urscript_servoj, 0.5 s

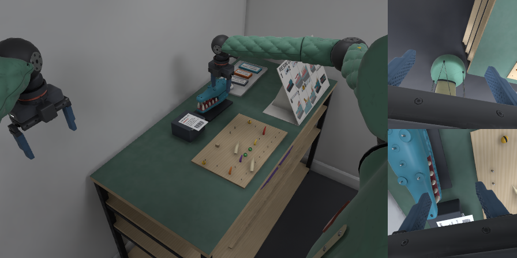R joints 70 66 -78 72 83 -81 -81, 817 -711 181, 1 -1 -100, -100 5 -1, 70. L joints 101 38 -88 100 100 -97 63, 782 115 499, 0 0 -100, 0 -100 0, 110. Torso joints 768. Base. Camera 153 374 1007, 46 -61 -65, -81 -58 -4
servoj([1.2177, 1.1504, -1.3599, 1.2641, 1.4533, -1.4055, -1.4088]) # right
rq_move(92) # right
servoj([1.7607, 0.6566, -1.5295, 1.7438, 1.7405, -1.6947, 1.1011]) # left
rq_move(0) # left
set_torso([0.768])
set_base([0.000, 0.000, 0.0000])

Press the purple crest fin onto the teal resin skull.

servoj([1.1323, 1.2757, -1.3578, 1.6047, 1.4274, -1.3624, -1.2022]) # right
servoj([1.7599, 0.6558, -1.5302, 1.7419, 1.7397, -1.6945, 1.0997]) # left
set_base([0.000, 0.000, -0.0007])
